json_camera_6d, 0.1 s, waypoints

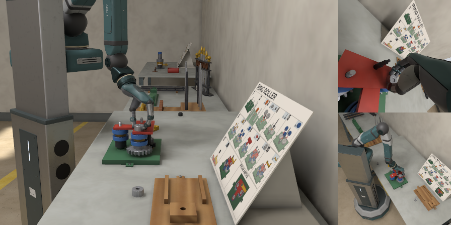R -95 42 1210, -9 100 3, 85 9 -52, 23, tips 12 24 124, 24 61 125, 6 64 126. Base. Camera 437, 1 -97 -23
{"arm": {"position": [-0.095, 0.042, 1.210], "rotation": [0.517, 0.023, 0.856, 0.852, 0.088, -0.517], "gripper": 0.023, "thumb": [0.012, 0.024, 0.124], "index": [0.024, 0.061, 0.125], "middle": [0.006, 0.064, 0.126]}, "base": [0.000, 0.000, 0.000]}

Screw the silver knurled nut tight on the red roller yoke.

{"arm": {"position": [-0.099, 0.044, 1.208], "rotation": [0.680, -0.089, 0.727, 0.732, 0.116, -0.671], "gripper": 0.009, "thumb": [0.017, 0.047, 0.118], "index": [0.022, 0.050, 0.121], "middle": [0.006, 0.050, 0.120]}, "base": [0.000, 0.000, 0.000]}
